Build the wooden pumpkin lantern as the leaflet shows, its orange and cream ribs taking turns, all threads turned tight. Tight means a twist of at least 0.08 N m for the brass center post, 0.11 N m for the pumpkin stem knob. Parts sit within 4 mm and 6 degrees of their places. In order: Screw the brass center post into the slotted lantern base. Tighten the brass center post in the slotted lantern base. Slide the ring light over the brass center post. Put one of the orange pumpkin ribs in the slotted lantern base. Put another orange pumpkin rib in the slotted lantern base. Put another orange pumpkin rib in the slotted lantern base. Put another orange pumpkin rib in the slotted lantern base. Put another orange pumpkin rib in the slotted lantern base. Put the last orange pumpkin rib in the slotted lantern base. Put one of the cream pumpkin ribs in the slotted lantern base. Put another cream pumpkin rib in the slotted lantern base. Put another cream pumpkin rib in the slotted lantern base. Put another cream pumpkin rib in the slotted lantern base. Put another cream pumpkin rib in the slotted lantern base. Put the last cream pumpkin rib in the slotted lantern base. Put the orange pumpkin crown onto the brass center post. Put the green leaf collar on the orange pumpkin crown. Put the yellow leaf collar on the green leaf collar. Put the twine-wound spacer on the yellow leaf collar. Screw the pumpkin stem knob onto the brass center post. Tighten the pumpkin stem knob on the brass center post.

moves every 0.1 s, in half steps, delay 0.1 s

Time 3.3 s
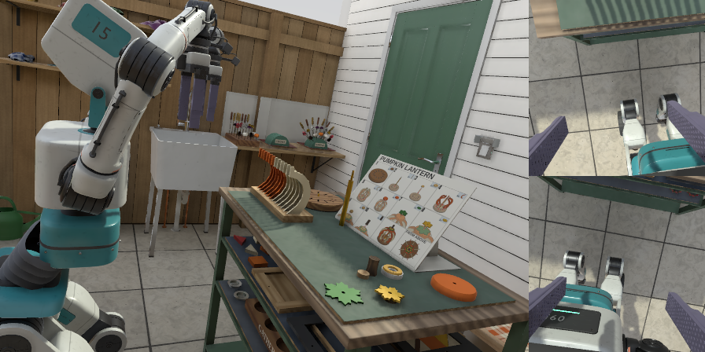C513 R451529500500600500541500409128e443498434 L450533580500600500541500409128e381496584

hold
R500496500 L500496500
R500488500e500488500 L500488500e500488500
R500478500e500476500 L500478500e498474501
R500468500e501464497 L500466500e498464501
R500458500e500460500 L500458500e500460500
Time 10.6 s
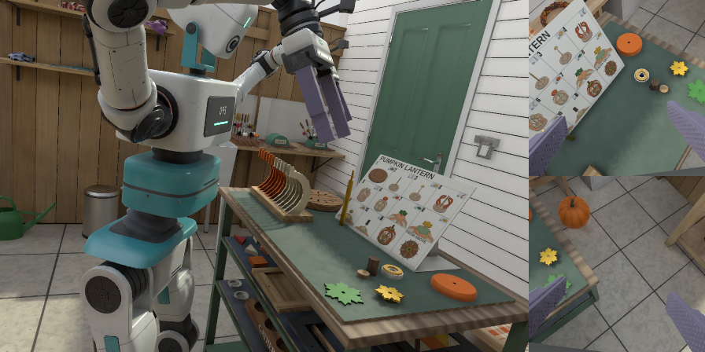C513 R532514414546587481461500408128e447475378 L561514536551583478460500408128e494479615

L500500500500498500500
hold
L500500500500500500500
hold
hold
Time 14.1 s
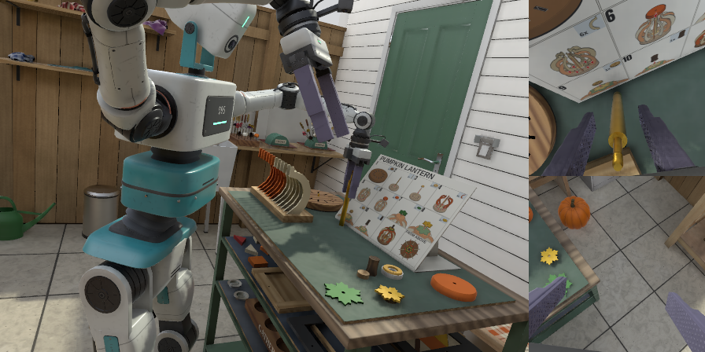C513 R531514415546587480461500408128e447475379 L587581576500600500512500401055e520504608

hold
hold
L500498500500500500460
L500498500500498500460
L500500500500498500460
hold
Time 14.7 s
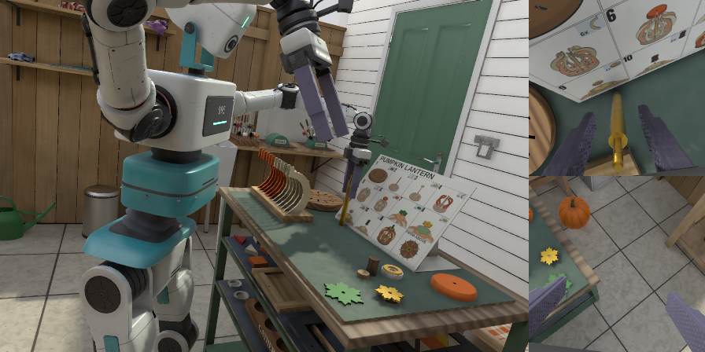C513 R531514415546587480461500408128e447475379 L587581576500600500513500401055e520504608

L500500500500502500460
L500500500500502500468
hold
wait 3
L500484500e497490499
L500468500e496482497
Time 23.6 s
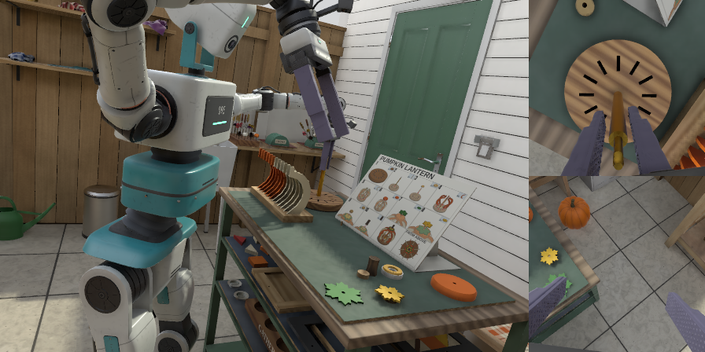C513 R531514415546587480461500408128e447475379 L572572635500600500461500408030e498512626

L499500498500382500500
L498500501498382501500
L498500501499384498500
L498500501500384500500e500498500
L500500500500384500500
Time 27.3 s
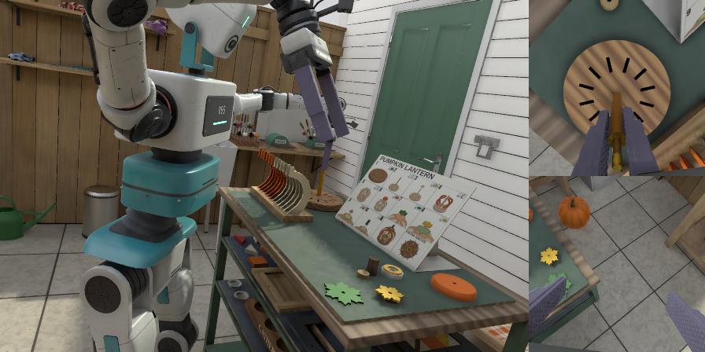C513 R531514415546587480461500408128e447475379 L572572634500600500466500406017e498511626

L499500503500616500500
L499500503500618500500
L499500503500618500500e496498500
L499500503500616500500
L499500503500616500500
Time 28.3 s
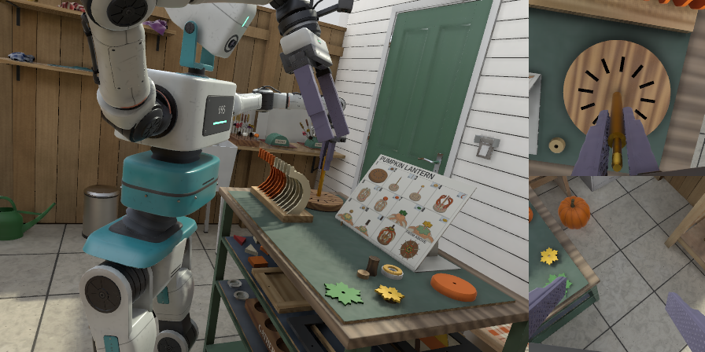C513 R531514415546587480461500408128e447475379 L572572634500600500445500584017e498511626

L501500502500524500500
hold
hold
hold
hold
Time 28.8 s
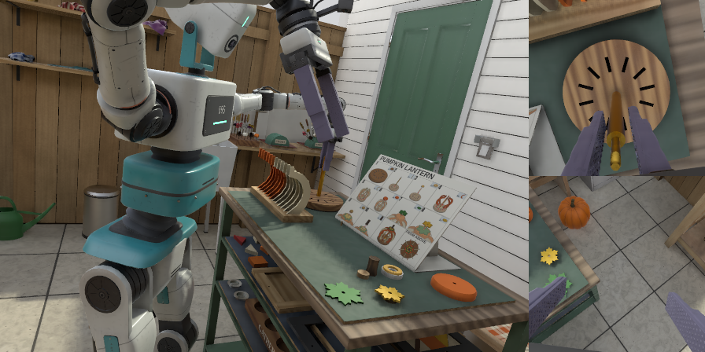C513 R531514415546587480461500408128e447475379 L572572635500600500473500596030e498512626

hold
L500500500500452500500
L500500500500402500500
L500500500500384500500e497494499
L502500499500384500500
L502498499500384500500
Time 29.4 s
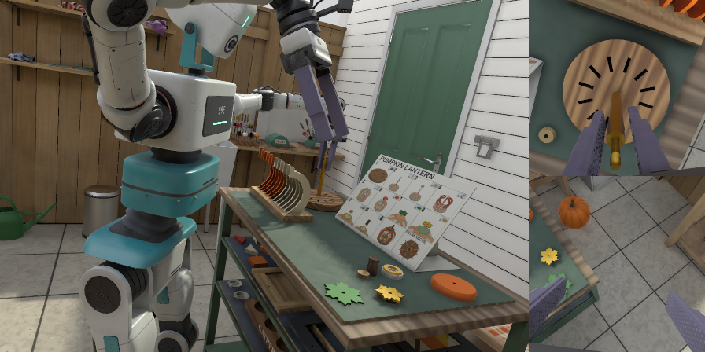C513 R531514415546587480461500408128e447475379 L572572635500600500418500557030e498511626

L500500500500382500500
L500500500500382500500
L500500500500384500500
L501500502500384500500e497492499
L501500502500382500500
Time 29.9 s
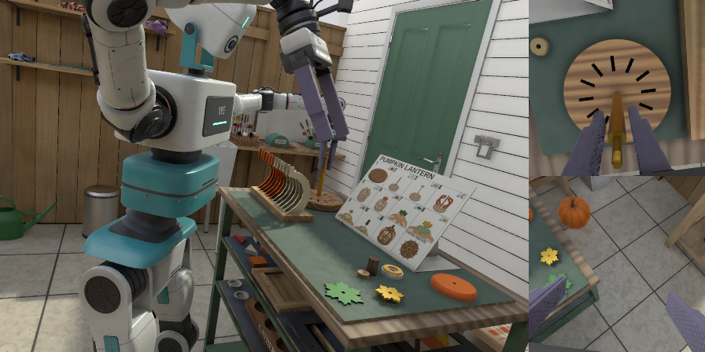C513 R531514415546587480461500408128e447475379 L572572634500600500412500452030e498512626

L500498500500382500500
L498502501500384500500
L498502501500384500500
L500500500498382501500
L500500500498382501500e499494498
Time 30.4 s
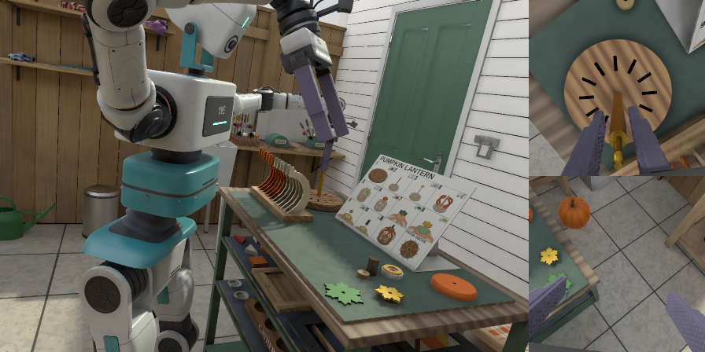C513 R531514415546587480461500408128e447475379 L572572635500600500504500400030e497512627

L498500501500384500500
L500498500500384500500
L498500501500382500500
L500500500500382500500
L500500500500384500500e497496499
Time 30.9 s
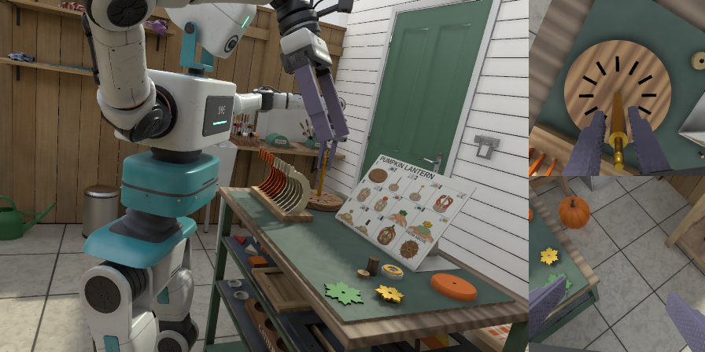C513 R531514415546587480461500408128e447475379 L572572635500600501591500459030e498511626

L500500500500384500500
L499500498499382498500
L499500498499382498500
L500500500500384500500e502496499
L500500500500384500500
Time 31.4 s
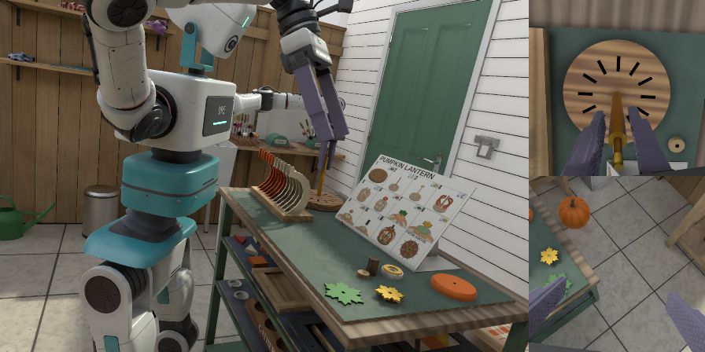C513 R531514415546587480461500408128e447475379 L572572635500600500577500563030e497512627

L500500500500390500470
L499500498500432500500
L500500500500476500500
hold
hold
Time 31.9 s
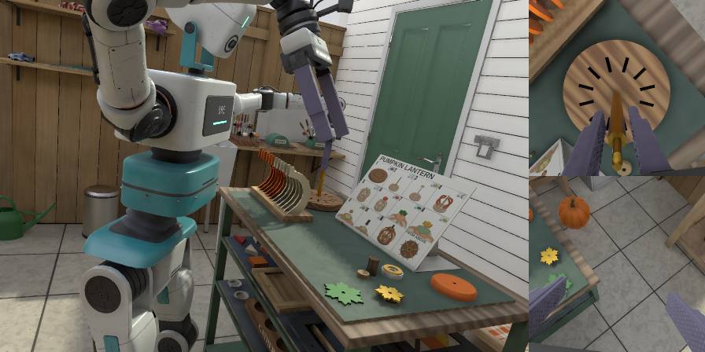C513 R531514415546587480461500408128e447475379 L572572634500600500524500597024e498511626

hold
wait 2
L500500500500550500500
L500500500500598500500e496496500
L500500500500616500500
L500500500500616500500
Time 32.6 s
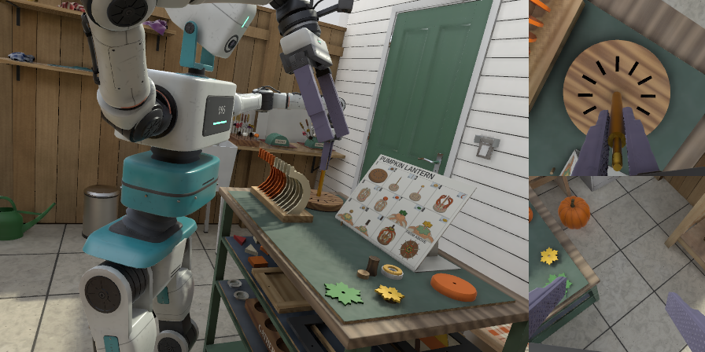C513 R531514415546587480461500408128e447475379 L572572635500600500557500582017e497511627

L498500501500616500500
L500500500500618500500
L500500500500618500500e502496499
L498500501500616500500
L498500501500616500500
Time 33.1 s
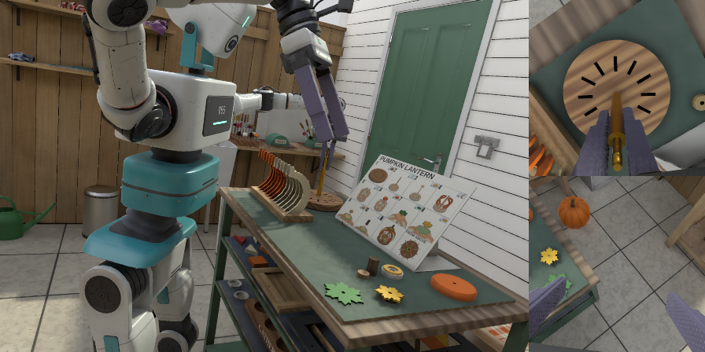C513 R531514415546587480461500408128e447475379 L572572635500600500599500485017e497511627

L498500501500618500500
L498500501502618499500
L498500501502616499500e498494501
L499500503502616499500
L499500503502618499500
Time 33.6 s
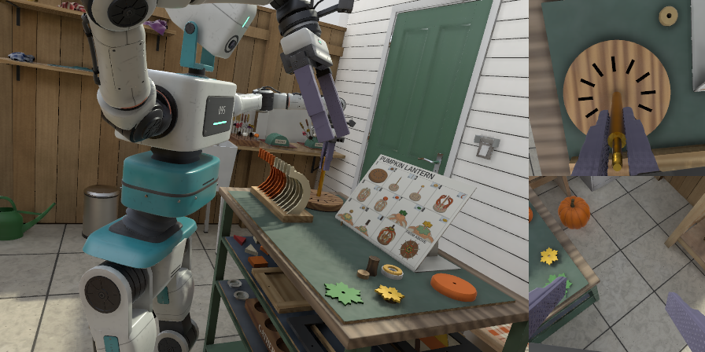C513 R532514415546587480461500408128e447475379 L572572634500600500531500405017e498511626

L499500503502618499500
L499500503500616500500
L499500503500616500500
L499500503502618499500e498496501
L499500503500618500500
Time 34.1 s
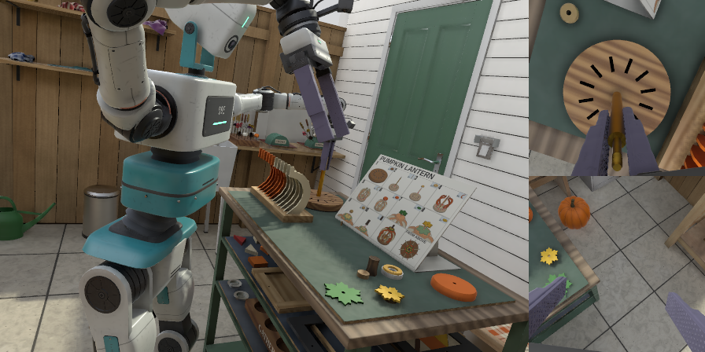C513 R531514415546587480461500408128e447475379 L572572634500600500429500430017e498512626

L499500503500616500500
L499500503500616500500
L499500503500616500500
L499500503500616500500e496498500
L499500503500618500500
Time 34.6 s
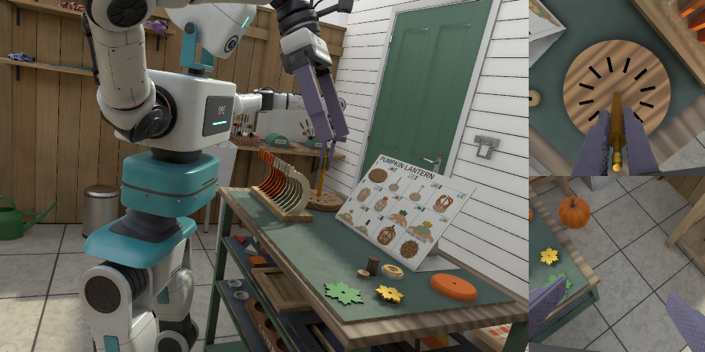C513 R531514415546587480461500408128e447475379 L572572634500600500405500532017e498512626

L501500502500618500500
L501500502500608500513
L501500502500568500500
hold
hold
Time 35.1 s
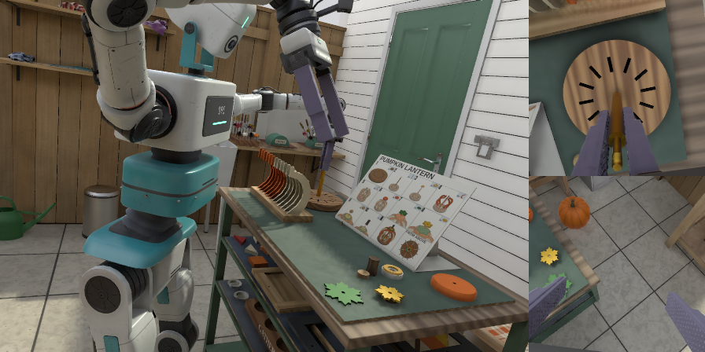C513 R531514415546587480461500408128e447475379 L572572634500600500471500596017e498512626

L500500500500500500500
hold
hold
hold
L500500500500450500500e496494500
L500500500500402500500
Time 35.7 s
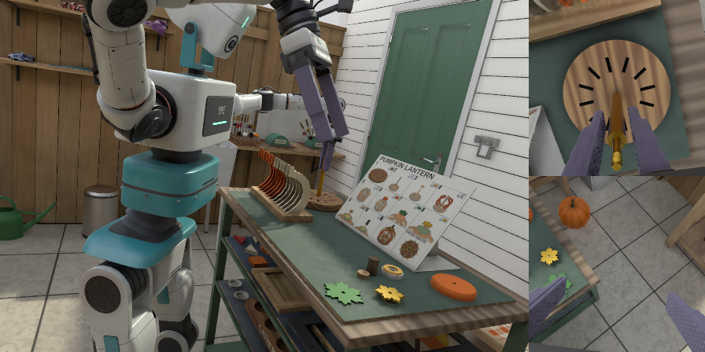C513 R531514415546587480461500408128e447475379 L572572634500600500473500596030e498512626

L502500499500384500500
L501500502500382500500
L501500502500384500500
L500500500500384500500e502496499
L502500499500382500500
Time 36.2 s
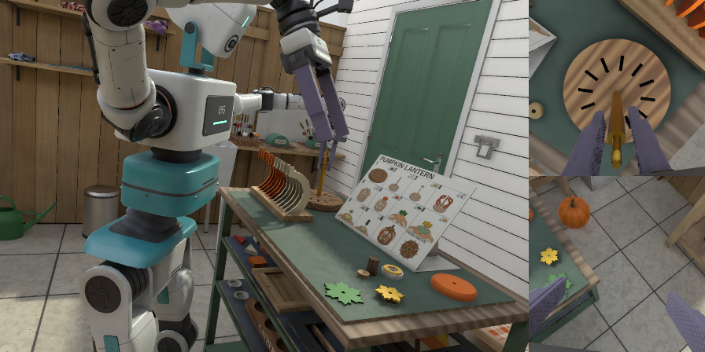C513 R531514415546587480461500408128e447475379 L572572634500600500404500527030e498512626

L502500499500382500500
L498500501500384500500
L499500503500384500500e500496500
L501500502500382500500
L500500500500382500500
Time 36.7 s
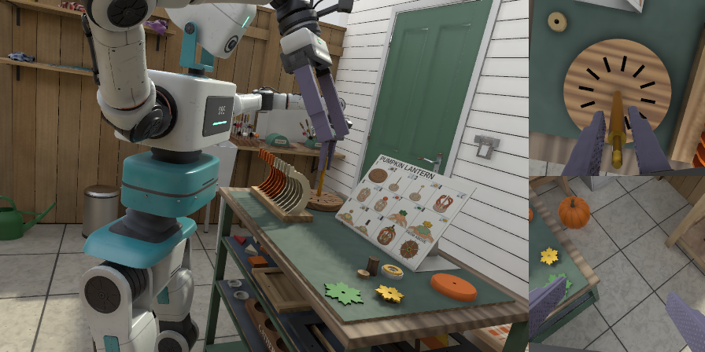C513 R531514415546587480461500408128e447475379 L572573635500600500433500426030e498512626

L498502501500384500500
L498500501499384498500e501496502
L498500501499382498500
L500498500500382500500
L500500500498384501500
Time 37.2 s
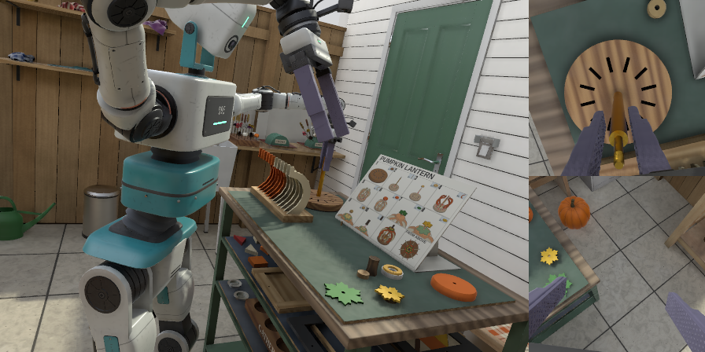C513 R531514415546587480461500408128e447475379 L572572635501600501537500407030e497511627

L500500500498384501500
L498502501500382500500e496496500
L500500500500384500500
L499498498499384498500
L499500498500382500500
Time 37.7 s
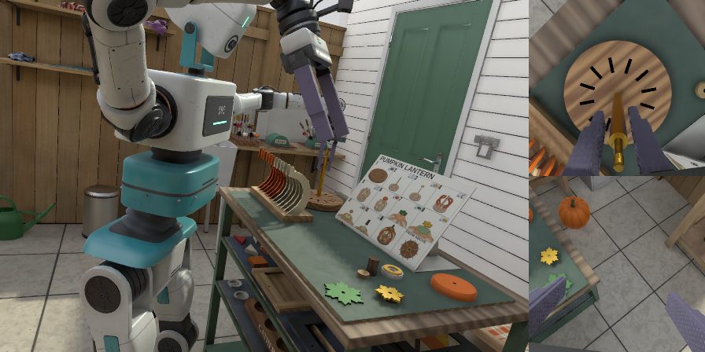C513 R531514415546587480461500408128e447475379 L572572635500600501600500491030e498511626

L500500500500382500500
L500500500500384500500e497494499
L499500498499384498500
L501500497499392498470
L500502500500432500500
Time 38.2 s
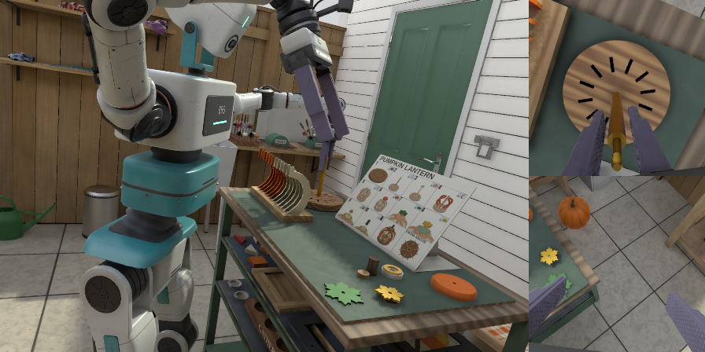C513 R531514415546587480461500408128e447475379 L572572634500600500553500585030e497511627

L500500500500476500500
L500500500500496500500
hold
hold
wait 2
L498500501500550500500
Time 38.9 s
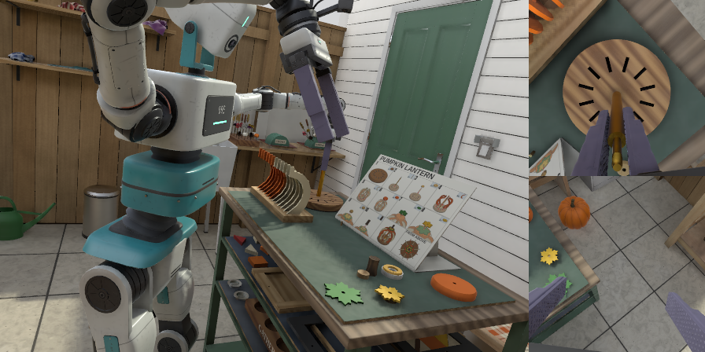C513 R531514415546587480461500408128e447475379 L572573634500600500524500597017e497511627

L498500501500598500500
L498500501500616500500e500496500
L499500503500616500500
L499500503500616500500
L499500503502616499500
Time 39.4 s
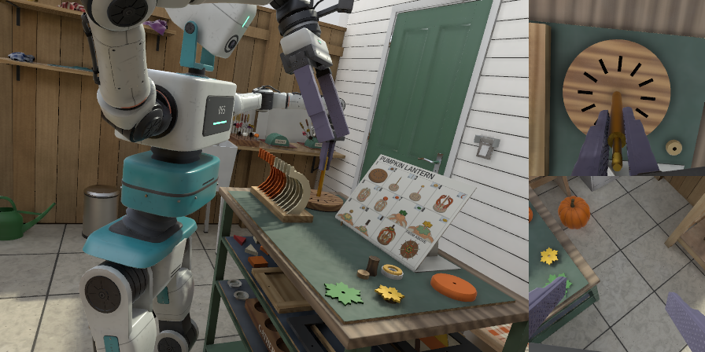C513 R531514415546587480461500408128e447475379 L572573635500600500587500550017e497511627

L499500503502618499500
L499500503502618499500e498498501
L499500503502616499500
L499500503502616499500
L499500503502618499500
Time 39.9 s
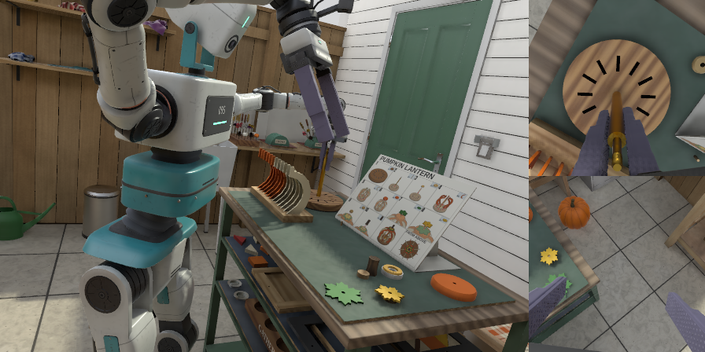C513 R531514415546587480461500408128e447475379 L572573635500600500583500444017e498511626

L499500503502618499500
L499500503502616499500e498496501
L499500503502616499500
L501500502502616499500
L501500502501618497500
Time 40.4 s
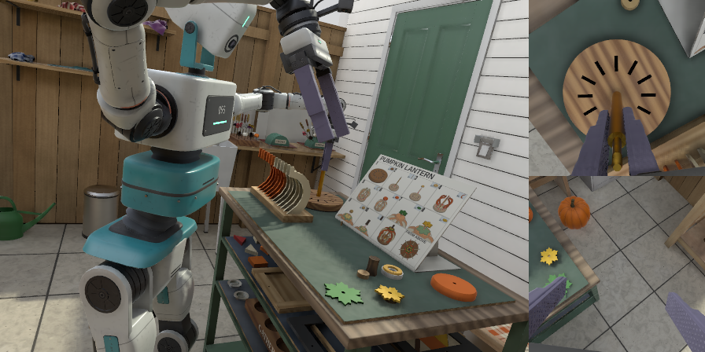C513 R531514415546587480461500408128e447475379 L572573634500600500488500401017e498511626

L501500502499618498500
L501500502499616498500e500496500
L499500503499616498500
L501500502499618498500
L501500502499618498500
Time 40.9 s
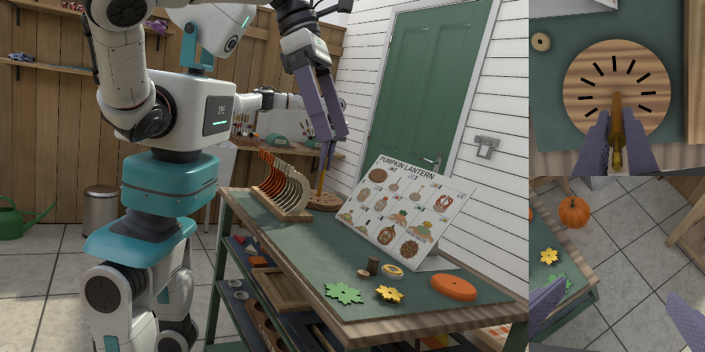C513 R531514415546587481461500408128e447475379 L572573634500600500406500467017e498511626

L501500502499616498500
L501500502500616500500e497496499
L501500502500618500500
L499500503500618500500
L498500501500608500513
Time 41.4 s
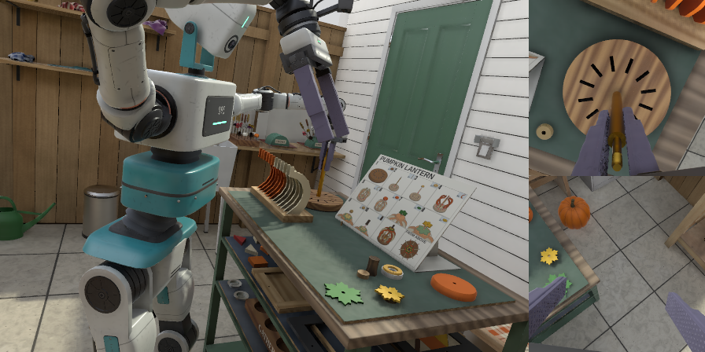C513 R531514415546587480461500408128e447475379 L572573634500600500428500570017e498512626

L500500500500568500500
hold
hold
hold
L500500500500500500500
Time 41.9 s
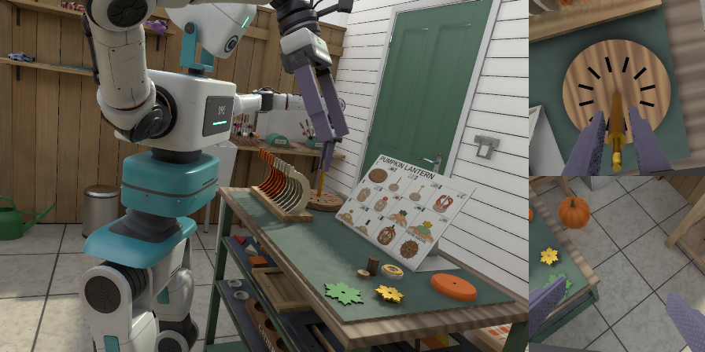C513 R531514415546587480461500408128e447475379 L572573634500600500473500596030e497512627

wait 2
L500500500500454500500
L500500500500410500500e502494499
L502500499500394500500
L502498499500392500500
L501500502500392500500
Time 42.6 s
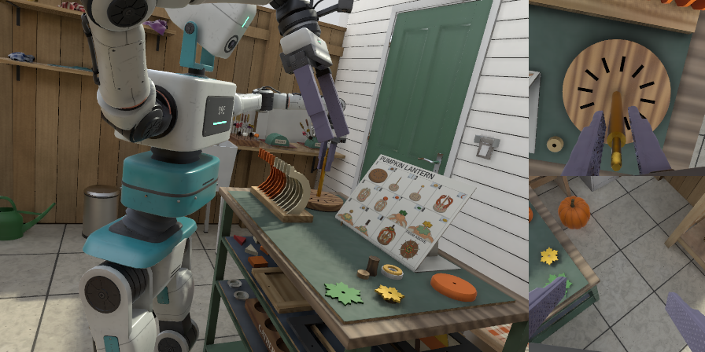C513 R531514415546587480461500408128e447475379 L572573634500600500428500569030e498512626

L501500502500392500500
L500500500500392500500e497492499
L500500500500394500500
L502498499499394498500
L500502500500392500500
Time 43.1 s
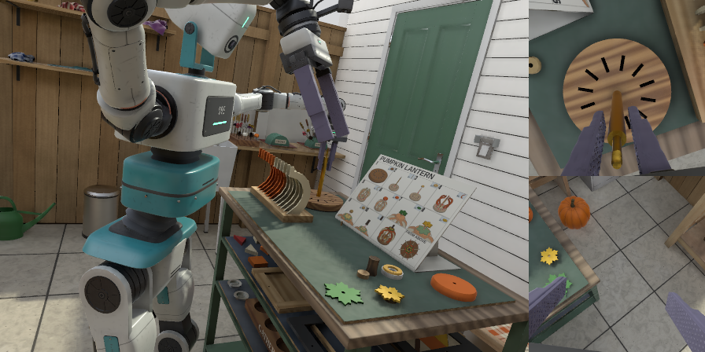C513 R531514415546587480461500408128e447475379 L572573634500600500403500474030e498511626

L501500502500392500500
L499500503500392500500
L498500501498392501500
L498500501498394501500e497494499
L500500500500394500500
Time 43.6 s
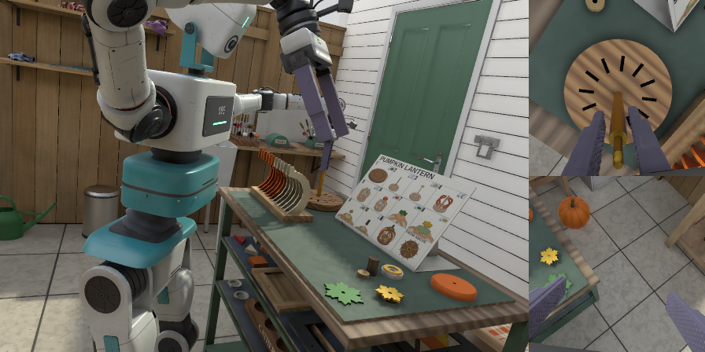C513 R531514415546587480461500408128e447475379 L572573635500600500471500404030e498512627

L500500500500392500500
L500500500500392500500
L498500501500400500470
L500500500500438500500
L500500500500478500500
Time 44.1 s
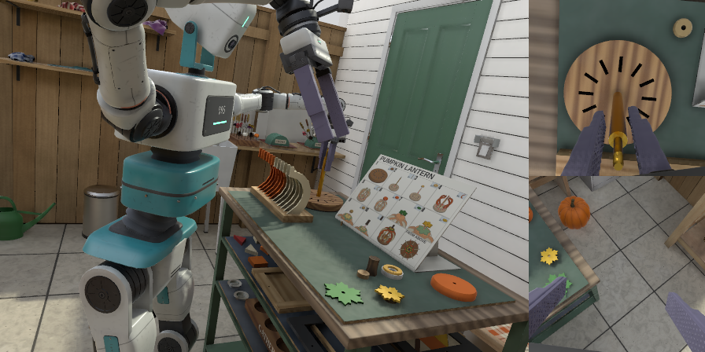C513 R531514415546587480461500408128e447475379 L572573635500600501565500424030e497512627

hold
hold
hold
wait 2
L498500501500548500500e500494500
L498500501500594500500
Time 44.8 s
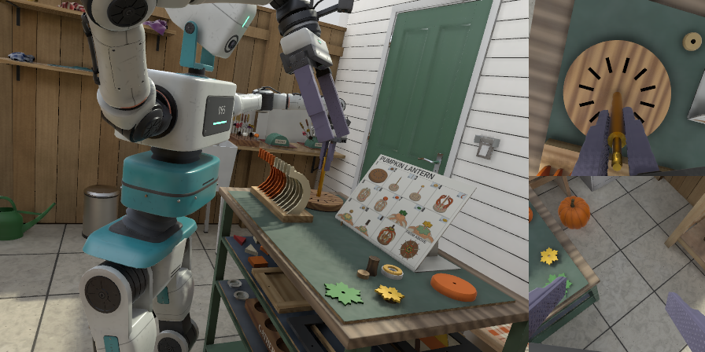C513 R531514415546587480461500408128e447475379 L572573635500600501572500430017e498512627

L498500501500612500500
L499500503500614500500
L499500503500614500500
L499500503500614500500e502498499
L499500503500614500500
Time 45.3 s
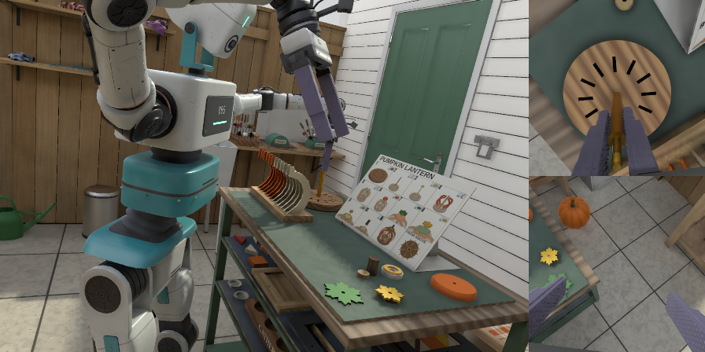C513 R531514415546587480461500408128e447475379 L572573634500600500482500402017e498512627

L499500503500612500500
L499500503500612500500
L499500503502614499500e500494500
L499500503502614499500
L499500503502614499500
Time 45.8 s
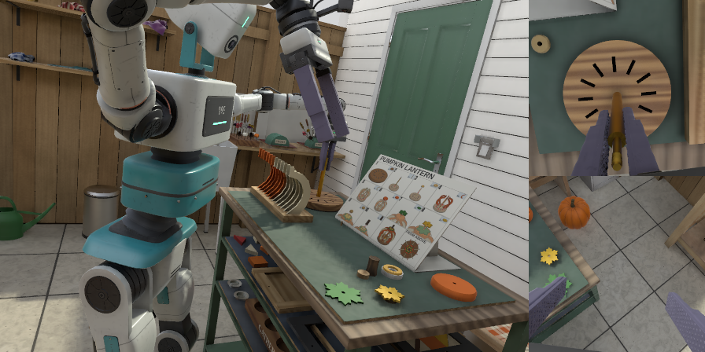C513 R531514415546587480461500408128e447475379 L572573634500600499405500468017e498512626

L499500503502616499500
L500500500500608500500
L499500498500568500500
L499500498500526500500
hold
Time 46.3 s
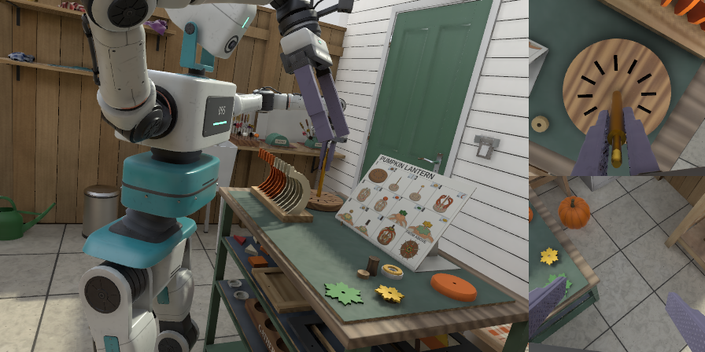C513 R531514415546587480461500408128e447475379 L572573635500600500417500555017e498512626

hold
L499500498500502500527
hold
hold
hold
hold
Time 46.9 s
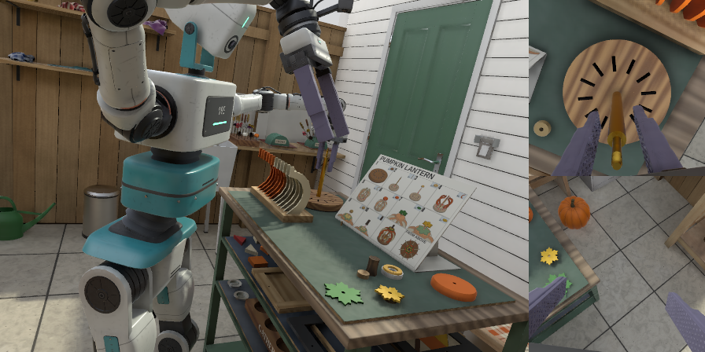C513 R531514415546587480461500408128e447475379 L572573634500600500418500557044e498512626

hold
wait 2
L500470500
L500440500e502478495
L500422500
L500414500
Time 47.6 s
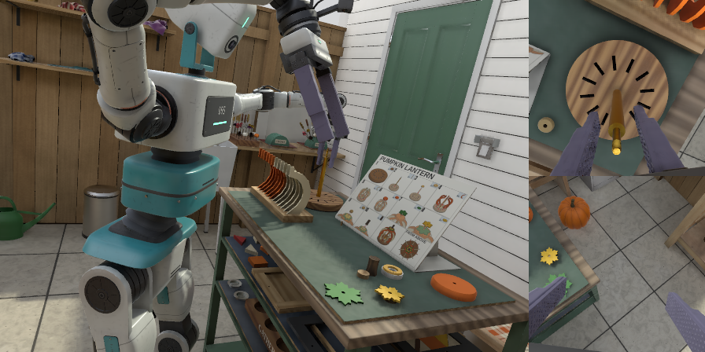C513 R531514415546587480461500408128e447475379 L572567634500600500418500557044e498510626

L500412500
L501418493502500499540
L505444466505504497540
L515474436510508493540
L522500410512510492540e497494499
